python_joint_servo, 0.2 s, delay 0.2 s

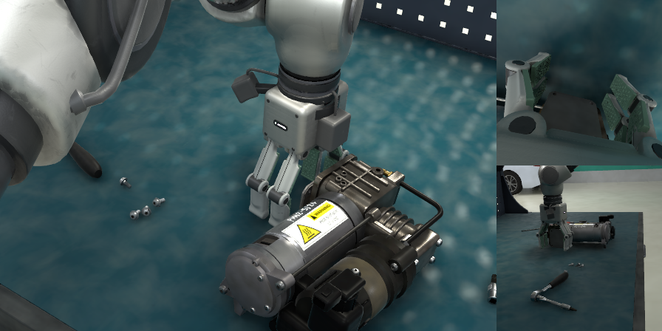R joints -61 60 60 2 59 -67, 674 535 22, -1 2 -100, 80 60 0, 82. Camera 475 -115 576, 17 78 -61, 98 -19 3
arm.servo_j([-1.064, 1.050, 1.047, 0.027, 1.028, -1.161])
arm.gripper.move(0.082)

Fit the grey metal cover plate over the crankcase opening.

arm.servo_j([-1.059, 1.064, 1.025, 0.015, 1.057, -1.158])
